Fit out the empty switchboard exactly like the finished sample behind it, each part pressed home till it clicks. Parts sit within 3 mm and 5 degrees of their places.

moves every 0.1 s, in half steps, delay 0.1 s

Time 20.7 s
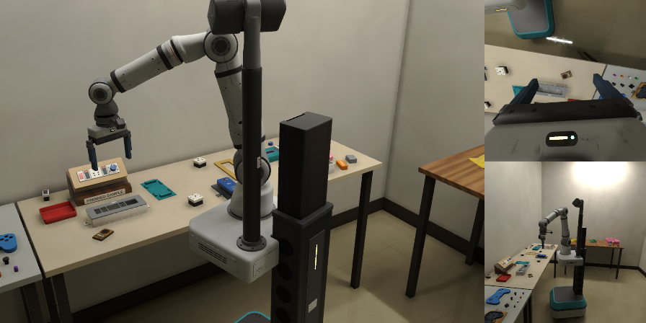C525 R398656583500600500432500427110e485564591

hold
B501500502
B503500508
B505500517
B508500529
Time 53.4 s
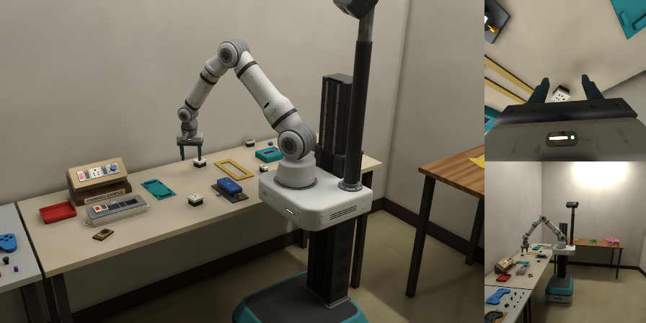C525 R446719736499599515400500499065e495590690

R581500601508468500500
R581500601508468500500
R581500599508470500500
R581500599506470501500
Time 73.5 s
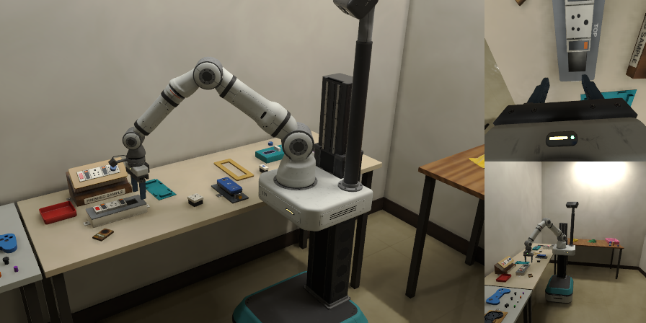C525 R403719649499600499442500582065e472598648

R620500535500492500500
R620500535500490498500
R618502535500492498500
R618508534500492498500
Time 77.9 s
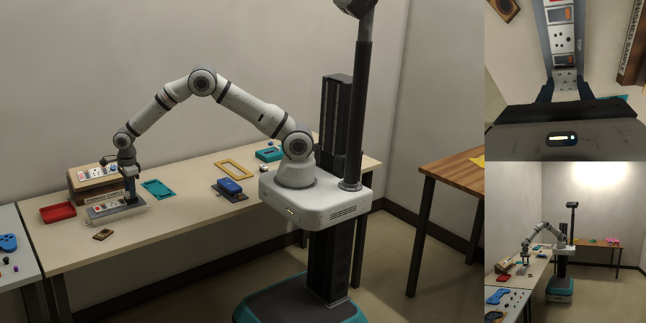C525 R391721651500600500446500584045e466606649

R500526500
R500526500
R500526500
R500526500
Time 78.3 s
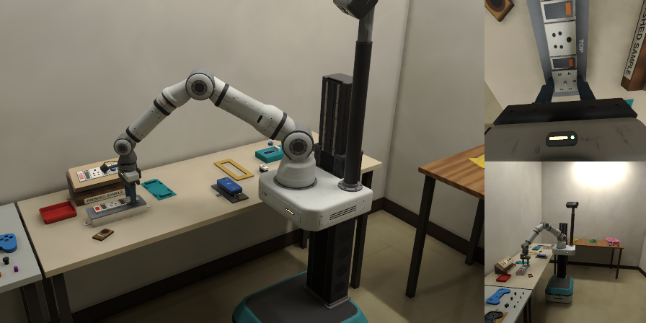C525 R391726651500600500446500584045e464610649

R502530500
R502538500
R502540500
R502538500
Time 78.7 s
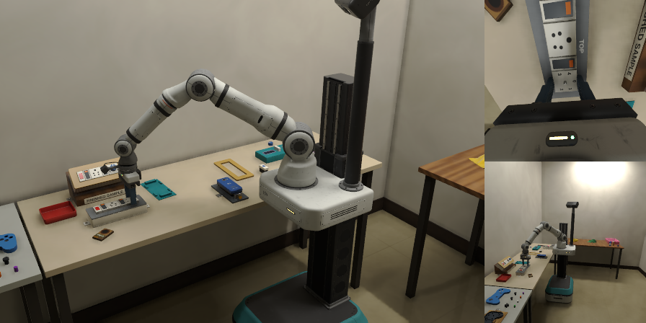C525 R391727651499600500446500584045e463611649

R502518500
R502500502
R502494502
hold
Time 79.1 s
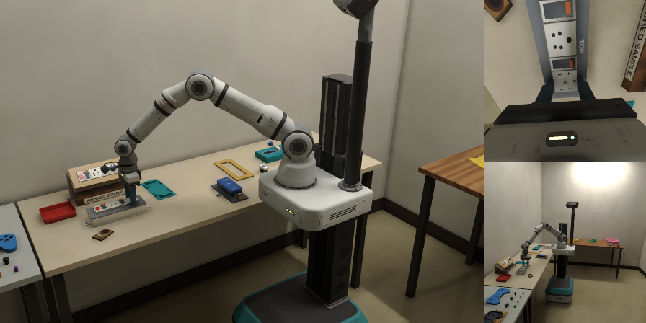C525 R391727651499600500446500584045e464610649

hold
R502494500502502498510
hold
hold
hold
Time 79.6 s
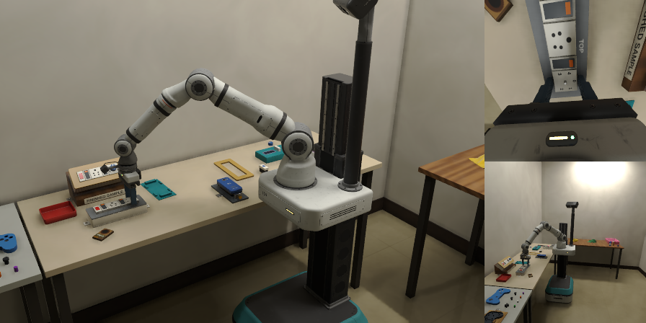C525 R391726651499600500447500585054e464610649

R500490500
R500472502
R511462514
R530468536500498500500
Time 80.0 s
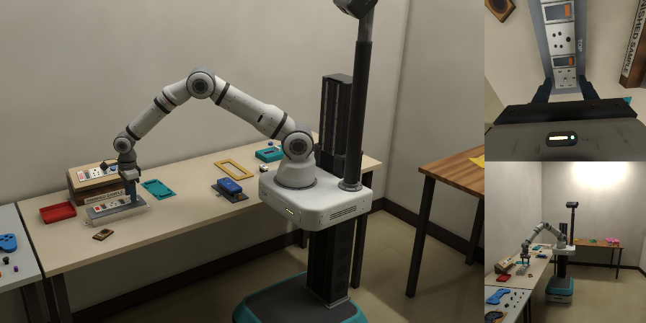C525 R391722651500600500447500585055e465608649

R552480560500496500491
R569490581500492500500
R577496592500488500500
R580500595500484500500
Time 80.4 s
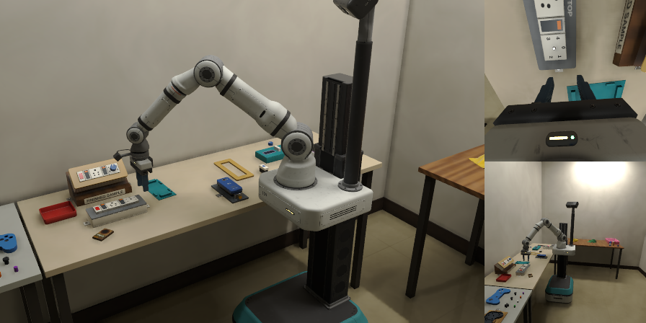C525 R405719668499600500442500581046e473598658

R580500595500482498500
R580500595500480498500
R580500595500480500500
R582500595502480500500
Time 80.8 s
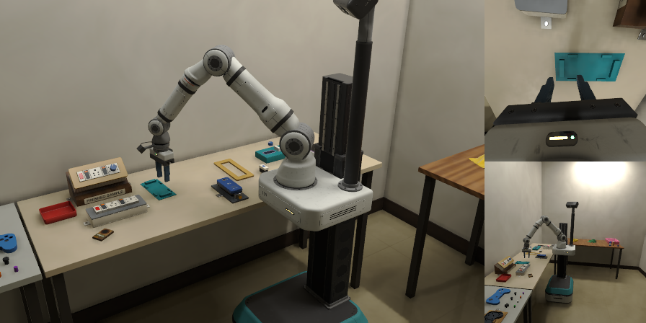C525 R420719686500600499432500574046e480593666

R582500595502478500500
R580500595502478500500
R580500595500480498500
R580498595500480498500
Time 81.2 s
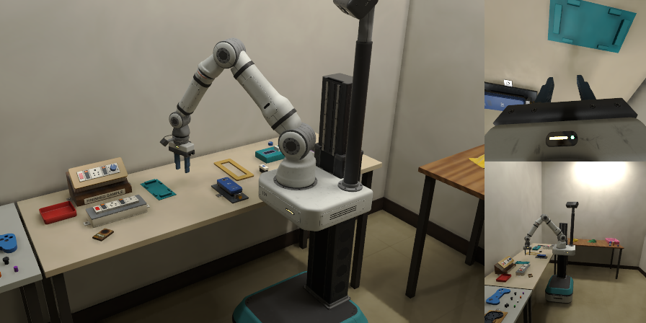C525 R440719708499600499421500561046e491588680

R580500595502480500500
R582500595502478500500
R580500595502478498500
R580500595502480498500
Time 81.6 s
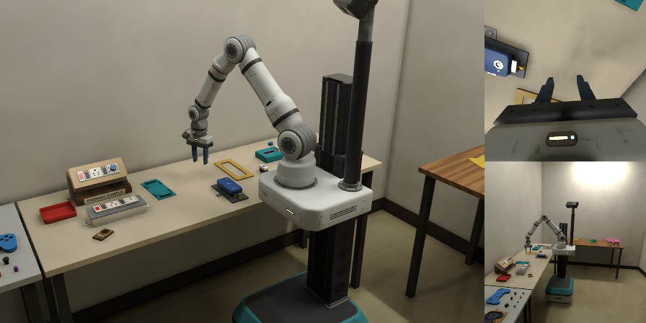C525 R457719729500600500412500548046e500587691

R580500595500480500500
R580500595500480500500
R580500595502480498500
R580500595502478498500
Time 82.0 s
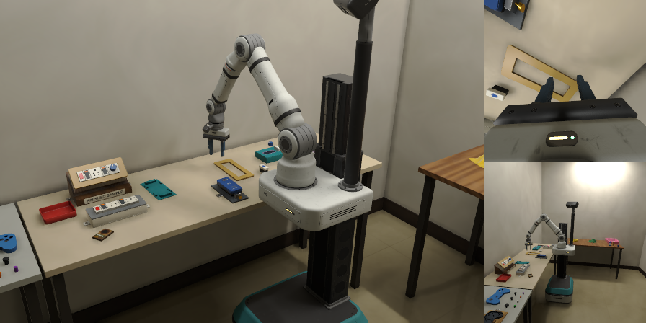C525 R472719746499600499407500536046e507588699

R582500595502478500500
R582500595502480500500
R580500595500480500500
R580500595500480498500
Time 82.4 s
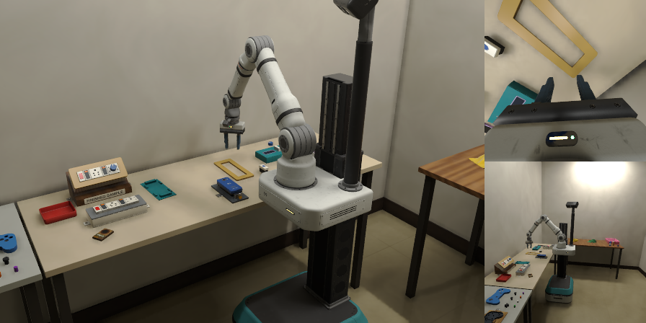C525 R491719769499600500402499519046e519593712

R580500595502480498500
R580500593502478500500
R580500593502478500500
R582502595500480500500
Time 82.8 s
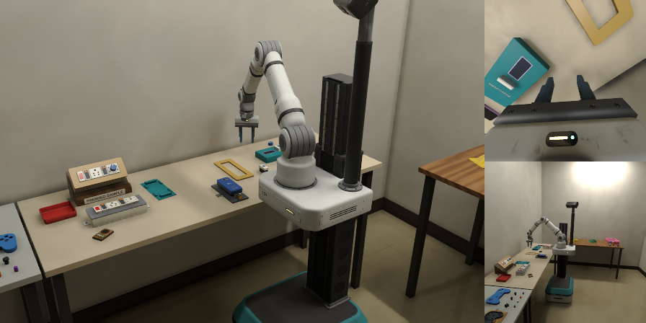C525 R506719787499600500400499505046e526598719

R580500595500480500500
R580500595502482500500
R580508593502484498500
R577522590502488498500
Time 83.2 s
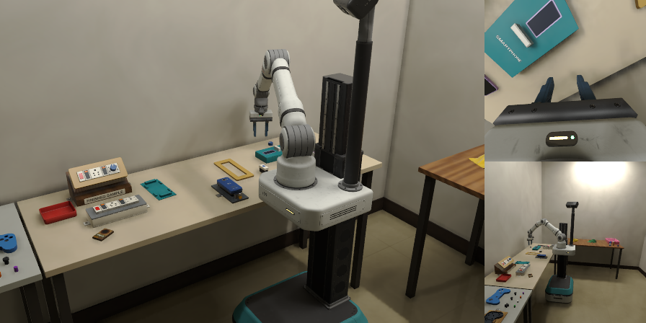C525 R526719810500600500401500490046e538612732

R561538575500492500500
R539550547
R519544522502500500500
R506522507
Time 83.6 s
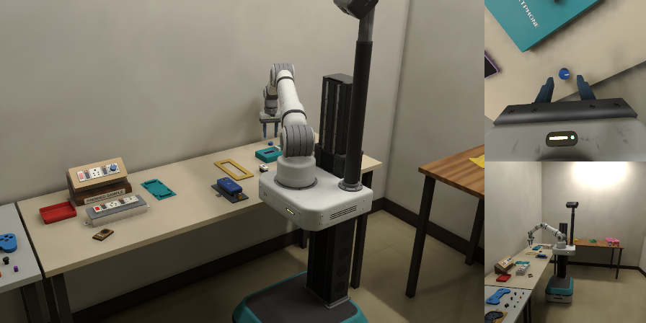C525 R535728821499600499401499486046e542624739

hold
hold
hold
R498516498500490500500
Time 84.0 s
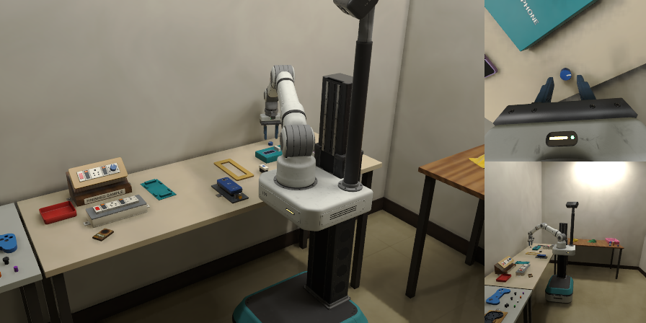C525 R535729821500600500401500486046e543627740

R498532498500482500500
R500538498
R500528500500496500468
R500516500
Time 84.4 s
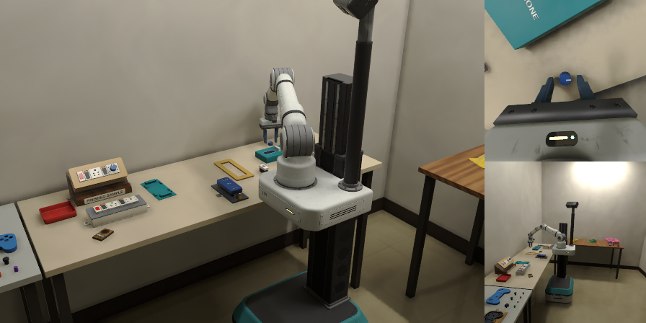C525 R535736821500600500402500478045e542630741

hold
hold
hold
hold
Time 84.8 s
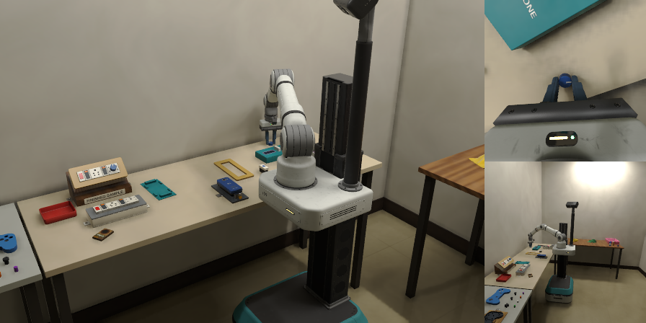C525 R535736821500600500402500478025e542631741

R500492500500500500490
R500462498500500500490
R495432495
R475418471500502500500
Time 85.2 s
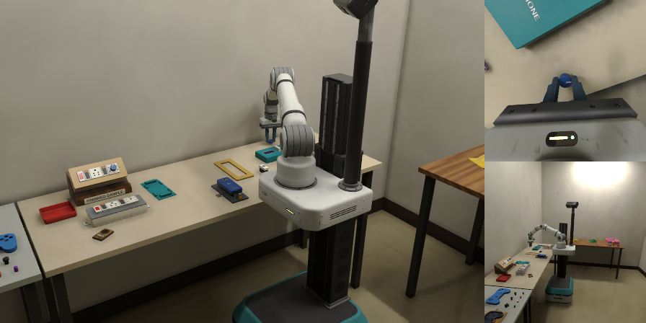C525 R535731821500600500402500478025e542629741

R451424443500506500500
R431448419500512500500
R420476407500516500500
R415494402498518500500
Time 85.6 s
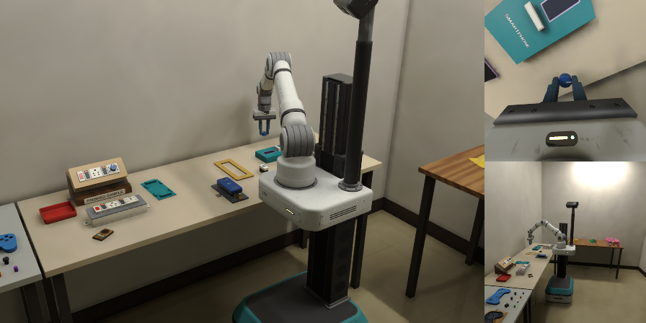C525 R522718805500600501401500486025e535607729

R415498402498522500500
R417500401498524500500
R417500403498522500500
R415500404500522500500
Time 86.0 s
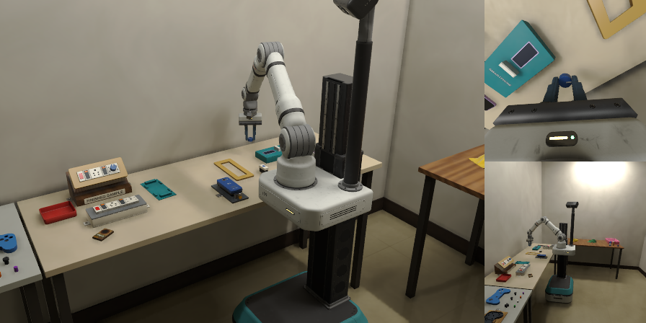C525 R506718787500600500400500500025e528599721

R415498402500524502500
R417498401498524502500
R417500403498522500500
R415500402498522500500
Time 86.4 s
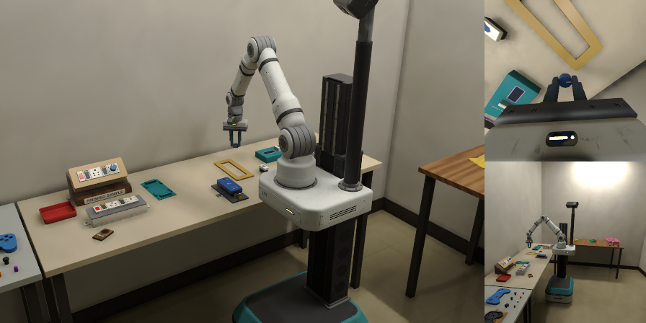C525 R488718766500600500402500517025e519592711

R415500402500522500500
R417500401500524500500
R417500403498524502500
R417498401498522502500
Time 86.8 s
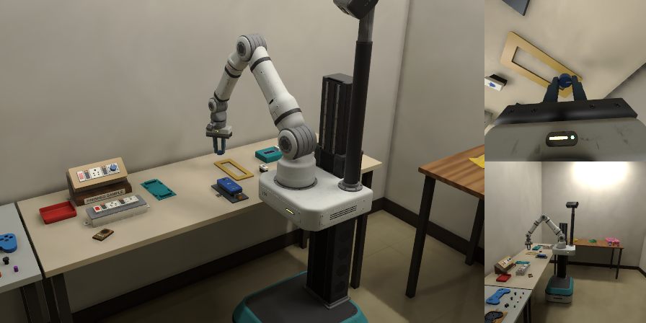C525 R468718742500600500407500536025e507587697

R417498401498522500500
R415500404500524500500
R415500404500524502500
R417500401498522502500
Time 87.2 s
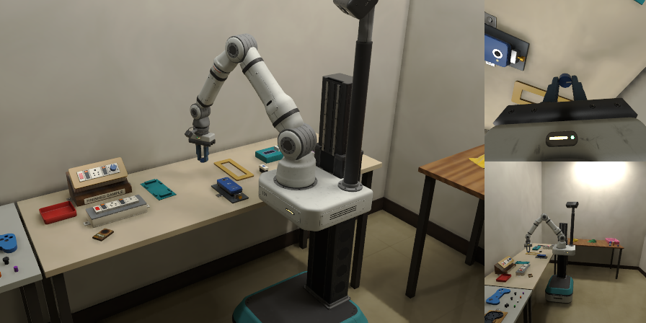C525 R451718721500600501414500551025e497587686

R417498401498522502500
R415500404498524500500
R415500404498524500500
R417500401498522500500
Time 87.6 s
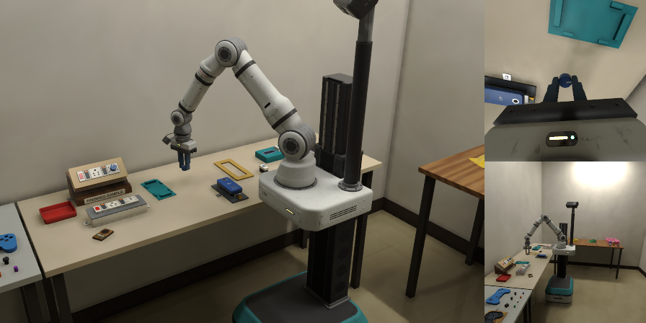C525 R433718701500600500424500565025e488589675

R417500401500522502500
R417500401500524502500
R417500403498524500500
R417498403498522500500
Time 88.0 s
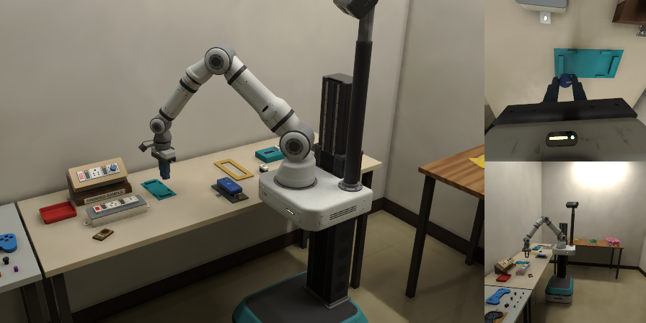C525 R417718682500600501435500576025e481592667

R417500403498520500500
R417500403500514502500
R420502407500510502500
R433506420
